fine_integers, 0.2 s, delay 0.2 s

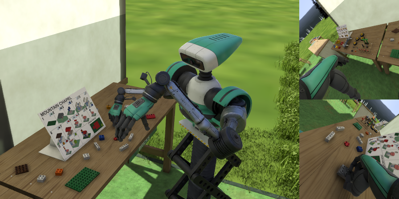R 279 -536 798, -1 0 -100, 75 66 0, 7, tips 18 31 106, 18 62 108, 6 43 69, -10 40 61, -21 40 55. L 543 230 1239, 0 0 -100, -100 0 0, 96, tips 15 12 123, 21 -106 124, 4 -106 125, -13 -107 122, -28 -104 102. Base. Camera 945 1037 1798, -45 -78 -43, -87 49 3
27932,-53609,79779,-12971,-28562,43,715,1772,3070,10621,1800,6249,10762,612,4320,6916,-986,4020,6117,-2096,4013,5529,54338,22969,123868,22205,-22204,44,9600,1509,1202,12308,2106,-10567,12423,400,-10621,12530,-1251,-10690,12154,-2811,-10438,10221,0,0,0

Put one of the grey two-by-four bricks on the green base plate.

33559,-50352,85018,-15282,-27395,0,0,1776,3652,10411,1904,5495,10497,613,4320,6479,-984,4064,5778,-2126,4084,5245,54337,22968,123883,22206,-22205,47,9600,1509,1202,12308,2106,-10567,12423,400,-10621,12530,-1251,-10690,12154,-2811,-10438,10221,-1,-1,2
